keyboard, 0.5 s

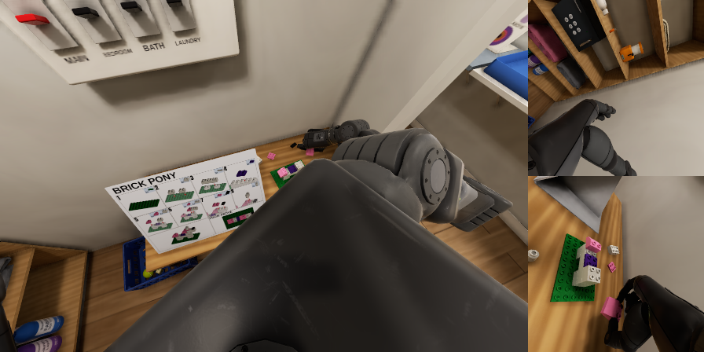R 198 616 455, 9 94 33, -98 3 18, 16, tips 16 25 107, 17 67 108, 7 45 63, -10 43 56, -22 42 51. L -633 308 78, -52 -14 84, 81 -40 44, 96, tips 15 12 123, 21 -106 124, 4 -106 125, -13 -107 122, -28 -104 102. Base. Head -44 62. Camera 1436, 0 88 47, 100 0 0

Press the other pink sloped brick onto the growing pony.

R> a28 r13 s33 i1 e34 x15
